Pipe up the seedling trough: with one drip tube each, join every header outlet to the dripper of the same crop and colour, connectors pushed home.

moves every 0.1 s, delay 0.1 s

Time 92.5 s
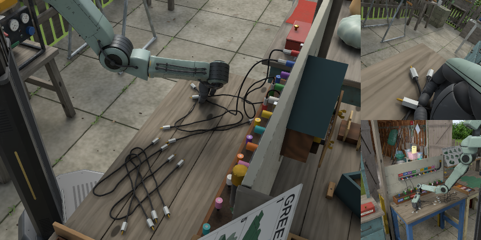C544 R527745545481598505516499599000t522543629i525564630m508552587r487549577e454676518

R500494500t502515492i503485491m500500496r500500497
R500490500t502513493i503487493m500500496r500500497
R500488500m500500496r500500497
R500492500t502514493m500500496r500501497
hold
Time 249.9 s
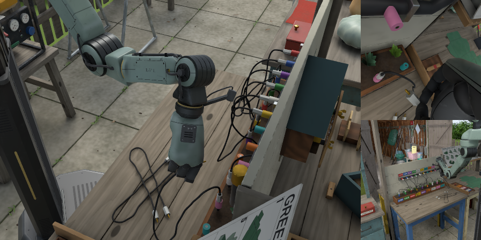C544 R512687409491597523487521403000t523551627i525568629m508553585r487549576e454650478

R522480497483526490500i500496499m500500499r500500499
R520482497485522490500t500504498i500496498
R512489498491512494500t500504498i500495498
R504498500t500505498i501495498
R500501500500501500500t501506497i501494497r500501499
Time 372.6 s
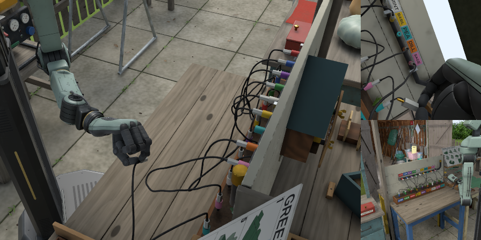C544 R482692415546551428566425489000t520544629i525562631m509552585r486549576e396691534

R516486502506508483500
R514487503506507484500
R513487504506508485500
R513484509510509483500
R514481514514510479500
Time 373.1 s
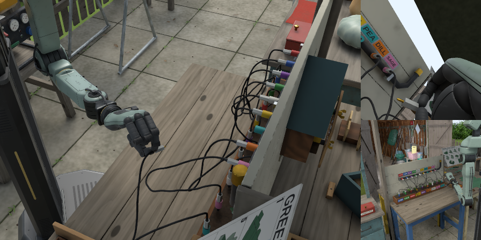C544 R491683417550544426531411467000t520544629i525562631m509552585r486549576e393691532

R512482519517510479500
R509485522518510480500
R507489523520510482500
R508490521523509483500
R513492518525509485500
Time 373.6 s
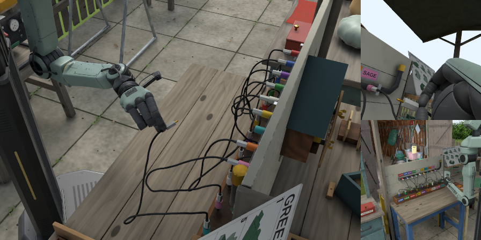C544 R497675429555551434490426433000t520544629i525562631m509552585r486549576e392691527

R521494512526509487500
R529495506526509489500
R533496504526509492500
R534498504527508495500
R534500503525508498500
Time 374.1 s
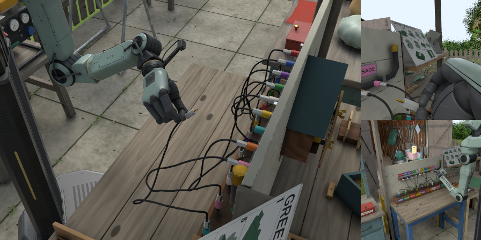C544 R512674435558568455465471411000t520544629i525562631m509552585r486549576e417690516

R534501500522507502500
R534502499520506505500
R534504496518506508500
R535505493516506511500
R533504492513505512500
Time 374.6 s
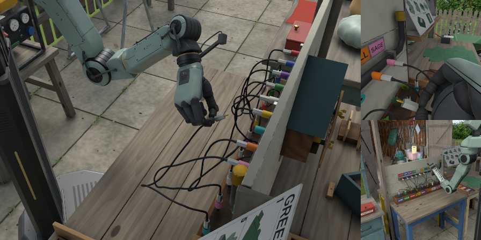C544 R531677434544586476454499411000t520544629i525562631m509552585r486549576e449677503

R528503492511504512500
R521502493509504512500
R515501495507503513500
R509501497505501510500
R504500498503500505500
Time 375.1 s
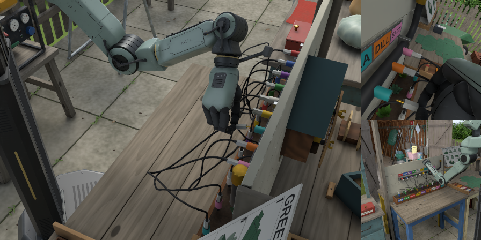C544 R542679432522597489448502414000t520544629i525562631m509552585r486549576e469661495

R500500500501500501500r500500501
hold
Rr500501500
hold
Rm499500499r500500499
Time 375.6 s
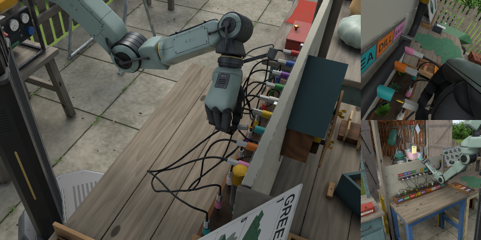C544 R541679432521597490448502414000t520544629i525562631m509552585r486549576e469660495

R501497498501502503500
R502495497503505506500
R501496498502504505500
hold
hold
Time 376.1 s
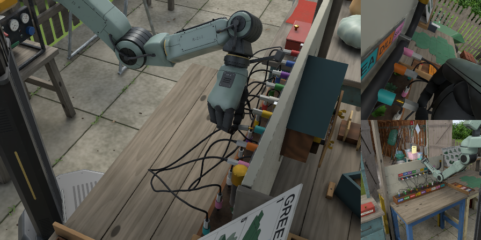C544 R542678431515599491444501417000t520544629i525562631m508552584r486549575e473655493

R500499501
hold
hold
R501500500
R502500500
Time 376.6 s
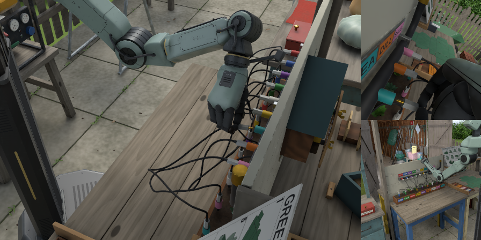C544 R542678431515599491444501417000t520544629i525562631m508552584r486549575e473655493

R503500499
R503500499
R503499499
R504499499
R504497499
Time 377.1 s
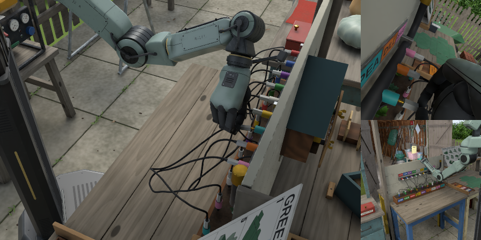C544 R543678430515599491444501417000t520544629i525562631m508552584r486549575e474653493

R505496500t503507497
R506495501i501494497r500500499
R507495500t503508497i501493496
R508496498
R510497497t503509496i502492495
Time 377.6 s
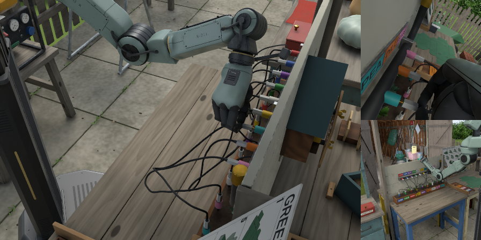C544 R545676431514599491444501417000t520545629i525563631m508552584r486549574e476652493

R511498496i502491495
R512498496t503509495i502490494
R512498496t504509495i502489494m500500499
Rt504510494i502488493
hold
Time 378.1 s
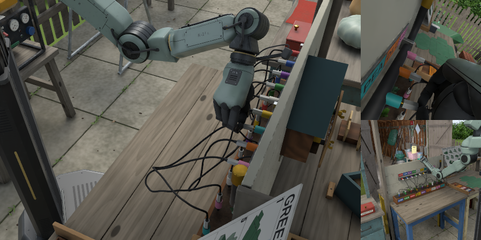C544 R544676430514599492443501418000t521546630i528564632m508552584r486549574e477650492

Rt503511494i500487492
R517497497
Rt504512493i498488492m500500499r500501499
Rt506510494i502488493
hold
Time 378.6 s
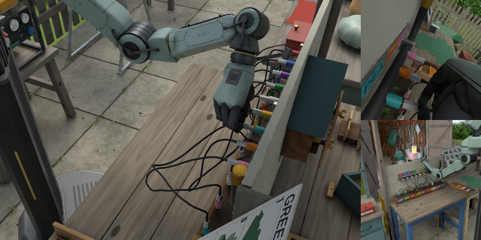C544 R545675431515599491444501417000t519546629i527564632m508552583r486550574e477650492

Rt505511494i500487492
R513498497
R511499501t504513493
R506500504i500487492
hold
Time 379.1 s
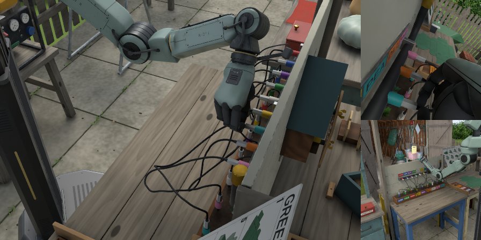C544 R546676431515598491444501417000t518546629i527563631m508552583r486550574e477651493

R505500502t506514492i501485490m500501499r500500499
R506500502
R508499501
R510499500t507515491i502484489
R511499499t507516491i502483489m500500499r500500499
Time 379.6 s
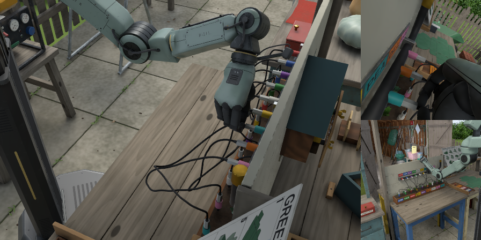C544 R546676431515599492444501417000t517547629i526563631m508553582r486550573e477650493

Rt507516490i503483488
Rt507517490i503482488
Rt508518489
Ri504481487
R509500499t508517490i504482488
R505500499500500500500t506507494i501493493m500500502r500500502
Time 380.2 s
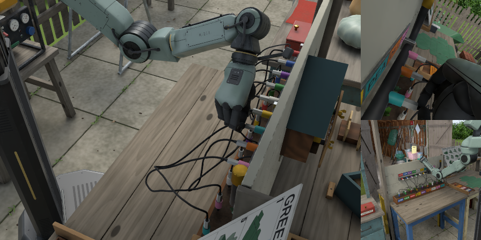C544 R546676431515599491444501417000t517547629i525563631m508553581r486550572e477650493

R501501499t506491499i499511498r500499506
R499501500t504483500i498520499m500497506r500499507
R498497501499500499500t504482501i497522501m500498505r500499506
R498491501498500496500t501488501i498512501m500499504
R497484502497500492500t501496500m500502503r500500501
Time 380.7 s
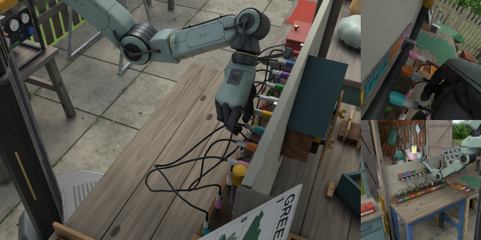C544 R546675431517598490444501417018t522530628i523584630m508551587r486548579e476652493

R494478503495500488500
R491476505493499486500i500499500
R487479507492497485500
R483481508490496484500
R480481509489496483500
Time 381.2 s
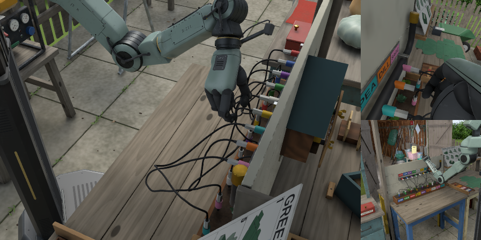C544 R542663433541589480447505415021t522528628i523584630m508553589r486548580e465665498

R478480510488495483500
R476480511488495484500
R474479512488495485500
R476480511490495487500
R480482509493496491500
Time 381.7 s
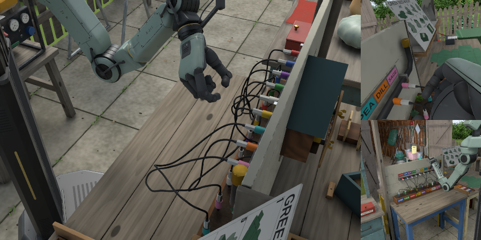C544 R530650438567567468457501410021t522528628i523584630m508553589r486548580e446679506

R486488506496498495500
hold
hold
R501500500
hold
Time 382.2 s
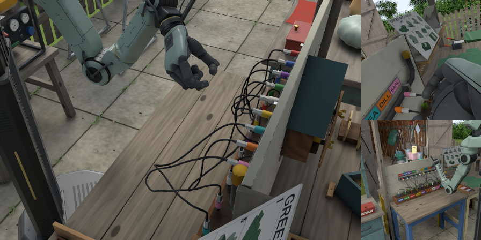C544 R526646440573560467459499409021t522528628i523584630m508553589r486548580e442681507

hold
hold
hold
hold
hold
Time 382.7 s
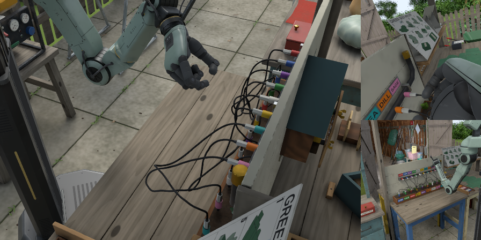C544 R526646440573560467459499409021t522528628i523584630m508553589r486548580e442681507

hold
hold
hold
hold
hold
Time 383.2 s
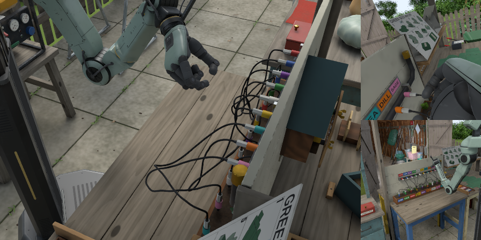C544 R526646440573560467459499409021t522528628i523584630m508553589r486548580e442681507

hold
hold
hold
hold
hold
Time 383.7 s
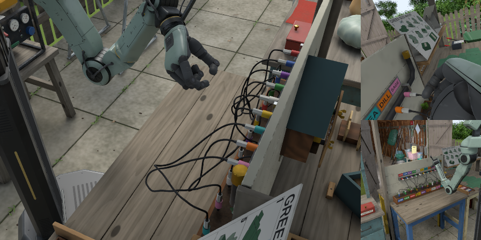C544 R526646440573560467459499409021t522528628i523584630m508553589r486548580e442681507

done
